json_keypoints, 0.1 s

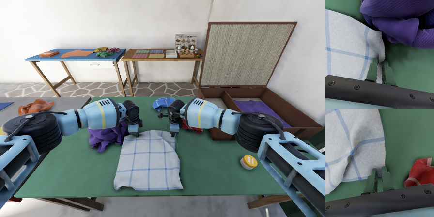R 571 -65 813, 0 1 -100, 100 -8 0, 12. L 569 158 813, 0 -1 -100, 99 10 0, 12. Base. Head 0 41. Camera 169 0 1376, 75 0 -66, 0 -100 0
{"right": {"points": [571.4, -66.3, 933.3, 555.2, -63.5, 813.4, 587.1, -66.2, 813.3]}, "left": {"points": [568.6, 158.5, 933.2, 584.5, 159.5, 813.2, 552.7, 156.2, 813.2]}, "base": [0.0, 0.0, 0.000], "head": [-0.001, 0.722]}

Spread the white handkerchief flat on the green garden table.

{"right": {"points": [571.3, -66.4, 931.4, 555.2, -63.6, 811.5, 586.4, -66.1, 811.3]}, "left": {"points": [568.6, 158.6, 928.2, 582.9, 159.5, 808.0, 551.8, 156.3, 808.4]}, "head": [-0.001, 0.724]}
